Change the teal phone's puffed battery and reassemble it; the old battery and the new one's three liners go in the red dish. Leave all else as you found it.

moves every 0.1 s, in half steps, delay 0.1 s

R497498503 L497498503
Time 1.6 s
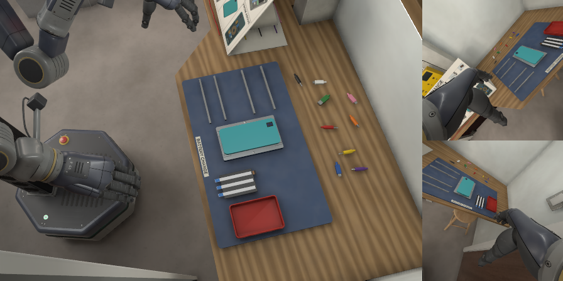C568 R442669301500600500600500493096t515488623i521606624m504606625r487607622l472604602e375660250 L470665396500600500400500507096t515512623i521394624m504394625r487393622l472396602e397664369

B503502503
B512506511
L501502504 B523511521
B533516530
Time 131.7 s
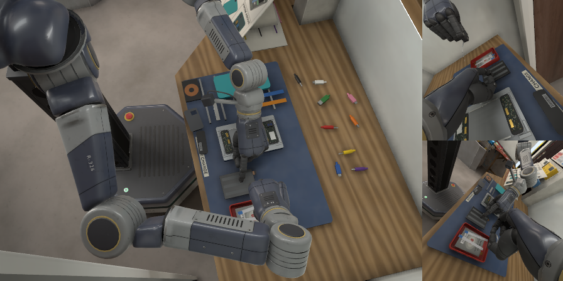C568 R522697292507600502482499598000t517539606i520549607m506545563r489543556l478542551e452652276 L513721330486598489477508597000t533422595i529391622m505460564r490463559l478463554e485669432

hold
hold
hold
R488512495498498504500 L499508501
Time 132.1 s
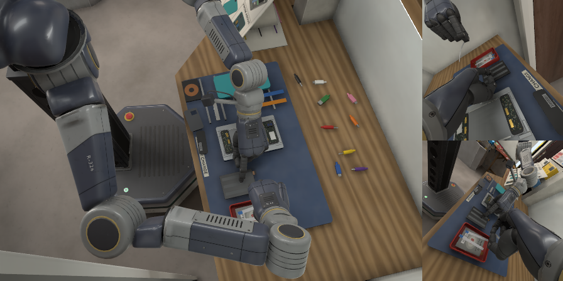C568 R522698292507600502482499598000t517539606i520549607m506545563r489543556l478542551e452652276 L513721330486598489477508597000t533422595i529391621m505460564r490463559l478463554e485669432

R477526489498498507500 L500504497
R472538487498500510500 L500500494
R472544490498500510500 L499496493
R473548494497500511500 L499492496i498503501
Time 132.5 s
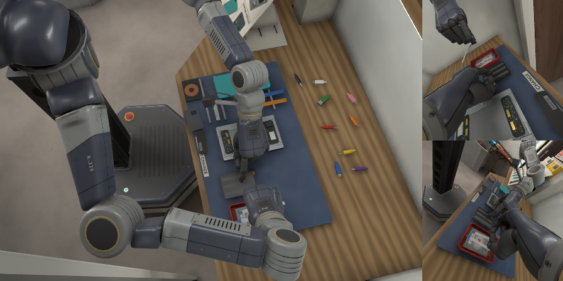C568 R518703290502600501481500598000t517539606i520549607m506545563r489543556l478542551e451654276 L513721329486599490477507597000t533422595i529395623m505460564r490463559l478463554e485668431

R478546496497500511500e501506504 L500484500
R483542499497500508500 L497470508
R486536499497500505500 L493458522i501494498
R487530501498500504500 L487462552i502493498
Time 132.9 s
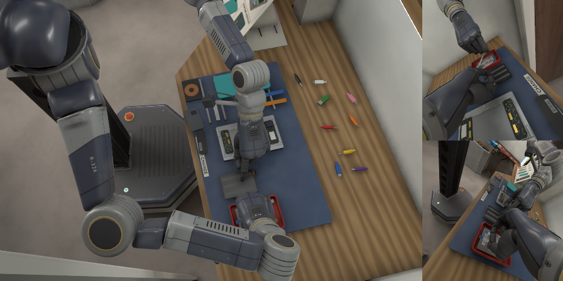C568 R513714288494600499482500598000t517539606i520549607m506545563r489543556l478542551e450656277 L513717328486599491477505597000t533422595i527398623m505460564r490463559l478463554e486666431

R491526502500500503500 L481472578
R494516502500500503500 L478476592e488522583
L478476592e484520581
L480478585e479518570
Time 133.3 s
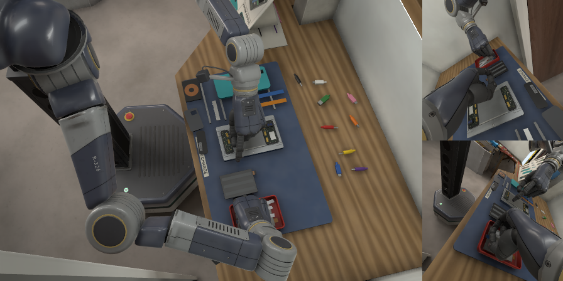C568 R511719288491600499481500598000t517539606i520549607m506545563r489543556l478542551e451658278 L510710343487599491477506597000t533422595i529391622m505460564r490463559l478463554e485670446

L480482577e477516558
L484484560
L488490540
L493494522
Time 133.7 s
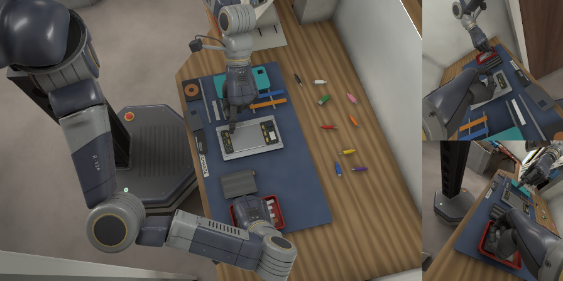C568 R511720288491600499482500598000t517539606i520549607m506545563r489543556l478542551e451658278 L506706360487599491477506597000t533422595i529391622m505460564r490463559l478463554e480674460

hold
hold
L499500501
hold
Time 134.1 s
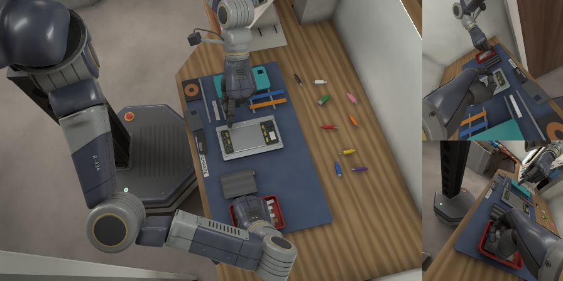C568 R511720288491600499482500598000t517539606i520549607m506545563r489543556l478542551e451658278 L506705362486599492477505597000t533422595i529391622m505460564r490463559l478463554e479674462

hold
R497496503
hold
hold
R497498503
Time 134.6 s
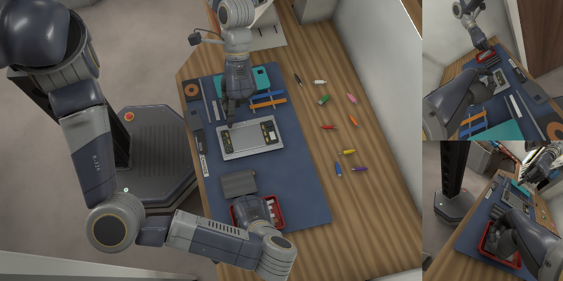C568 R511719288491600498481500598000t517539606i520549607m506545563r489543556l478542551e451658278 L506705362486599492477505597000t533422595i529391622m505460564r490463559l478463554e479674462

hold
hold
Rt502510494i502493495r500500501
Rt501502498i500502498m500499505r500500502l501498502
Rt501494501i499512500m500499506r501498505l501498506
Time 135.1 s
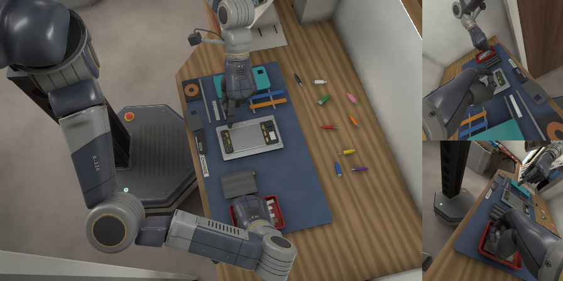C568 R511719288491600498481500598000t517539606i519550607m507545563r490543556l478542551e451658278 L506705362486599492477505597000t533422595i529391622m505460564r490463559l478463554e479674462

Rt500490501i498514501m500499509r500498508l501498507
hold
Ri499505501m500500505r500500504l500499502
Rr500500502l500500501
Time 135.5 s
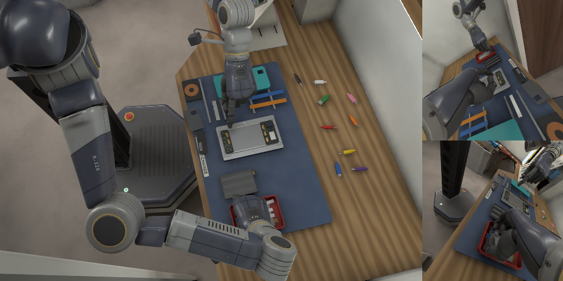C568 R511719288491600499482500598008t517530607i518563607m507543573r490540564l479539558e451658278 L506705362486599492477505597000t533422595i529391622m505460564r490463559l478463554e479674462

hold
R499494501
R500488503
R500480503
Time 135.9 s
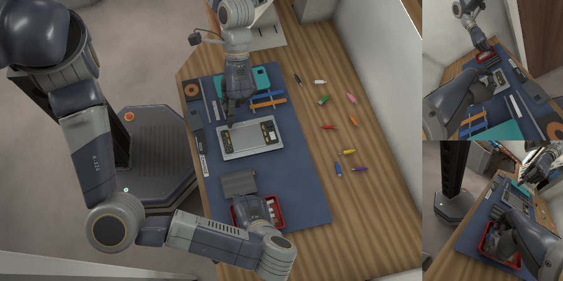C568 R511719288491600499482500598009t517530607i518564608m507543574r490540566l478539559e451658278 L506705362486599492477505597000t533422595i529391622m505460564r490463559l478463554e479674462

R501474501
R501476501
hold
hold
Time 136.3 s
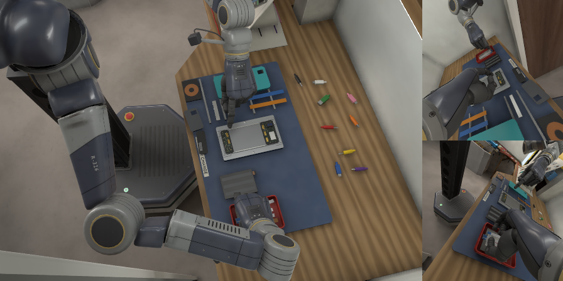C568 R512714288491600498481500598009t517530607i518564608m507543574r490540566l478539559e451657278 L506705362486599492477505597000t533422595i529391622m505460564r490463559l478463554e479674462

hold
hold
Ri500501501
Rt501496506i499506508m499500507
Rt501483515i500519516m499504524
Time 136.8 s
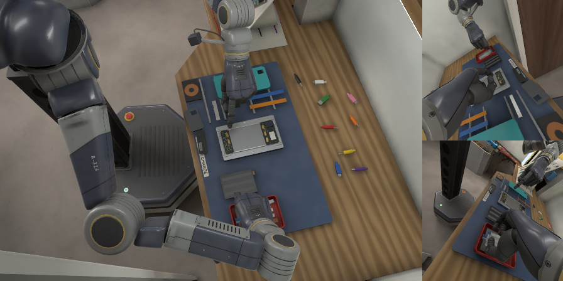C568 R512714288491600498481500598009t517530607i518565608m507543574r490540566l478539559e451657278 L506705362486599492477505597000t533422595i529391622m505460564r490463559l478463554e479674462

Rt500471517i504533515m499535546
Rt499468510i504530507m498559541
Rt498475502i506520500m499550524
Rt498487498m503529503
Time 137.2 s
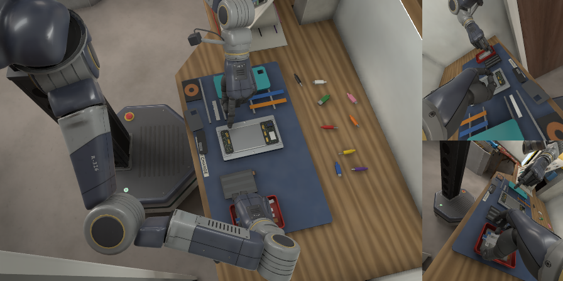C568 R512714288491600499482500598069t518502625i520597626m503574621r490540566l478539559e451657278 L506705362486599492477505597000t533422595i529391622m505460564r490463559l478463554e479674462

Rt498494498m502512499
hold
hold
Rt501500500 Lt500503504i499500500
